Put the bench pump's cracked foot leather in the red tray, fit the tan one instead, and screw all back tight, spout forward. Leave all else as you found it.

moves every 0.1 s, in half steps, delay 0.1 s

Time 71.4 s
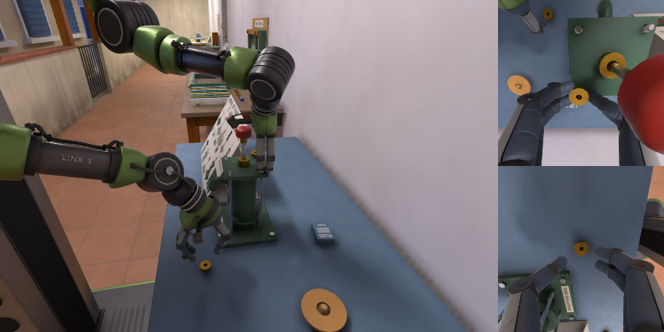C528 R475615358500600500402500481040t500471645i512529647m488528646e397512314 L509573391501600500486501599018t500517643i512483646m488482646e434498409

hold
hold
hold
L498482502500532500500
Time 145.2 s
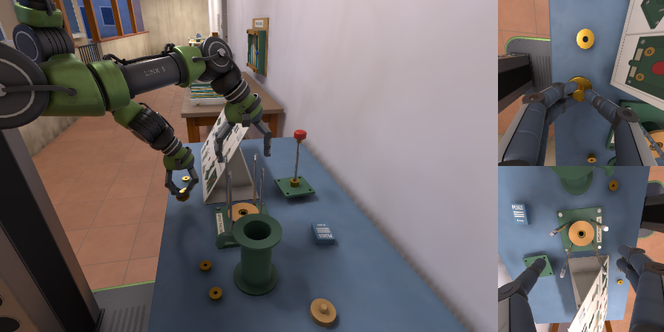C528 R497568398500600500402500482106t500438645i512561647m488561646e419513332 L448614420500600500598500519007t500512646i512487646m488489646e362510439

hold
R498498498
R498500489500502500500t500496500i500504500m500504500 L499490496
R504506452500512500500t500489500i500511500m500511500 L504456480
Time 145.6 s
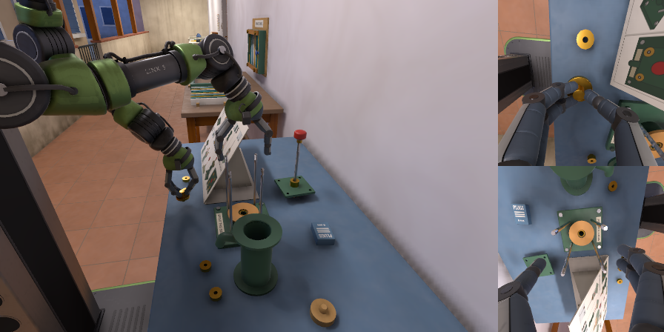C528 R497568398500600500402500482106t500438645i512561647m488561646e419513333 L448614420500600501598499519007t500512646i512487646m488489646e362510439

R511514408500524500500 L512416462
R518518365500530500500 L527384438
R523520341500534500500m500501500 L541370421
R529520330500534500500 L559366412
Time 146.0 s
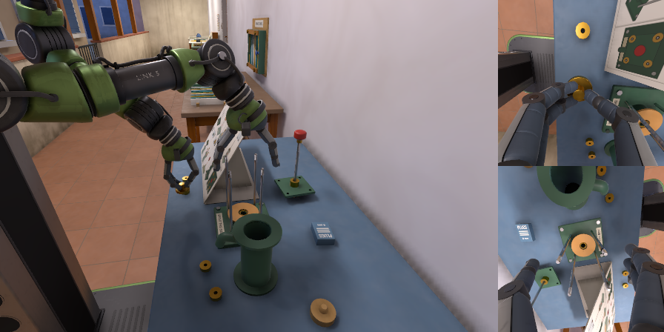C528 R499570383500600500400500494126t500427645i512572647m488572646e416513328 L450602414501600501598499519007t500512646i512487646m488489646e361510442

R532524335498534500500 L576368412
R528538367498530500500 L594372422
R520550406498524498500 L608376435
R509544447 L622382454
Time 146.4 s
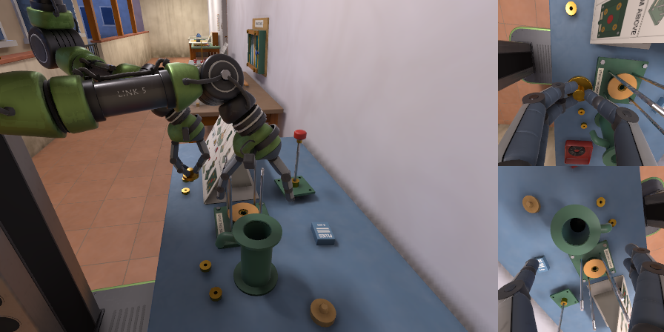C528 R504575359500600501401500512126t500427645i512572647m488572646e410514323 L463581400501600501598499519007t500512646i512487646m488489646e370512440

R503526474 L631390470
L637402490
L634418506
L607452514
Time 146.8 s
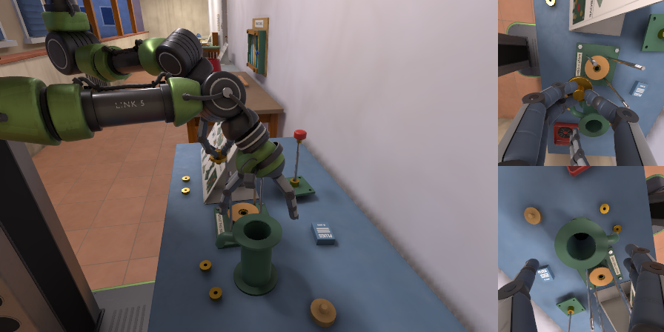C528 R505579354500600500401500516126t500427645i512572647m488572646e409514322 L484564396500600501598500518007t500512646i512487646m488489646e387514431

L572486515
L537504510
hold
hold
